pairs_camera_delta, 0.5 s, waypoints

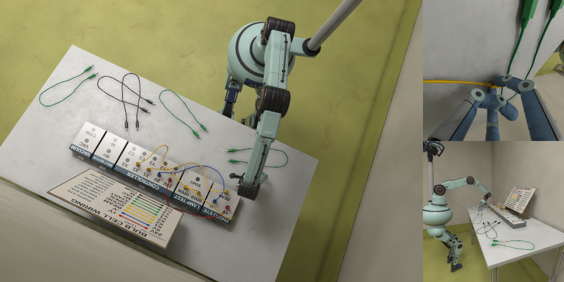R 204 140 1585, 24 -18 95, 56 -78 -29, 18, tips 0 28 100, 11 3 143, -11 3 143. Base. Camera 1531, 11 -30 -95

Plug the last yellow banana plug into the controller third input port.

position x=+3 y=-7 z=-24 grip=-15 thumb thumb_x=+0 thumb_y=+0 thumb_z=+0 index index_x=-13 index_y=-3 index_z=-7 middle middle_x=+13 middle_y=-3 middle_z=-7 | base forward=+0 left=+0 turn_left=+0.0
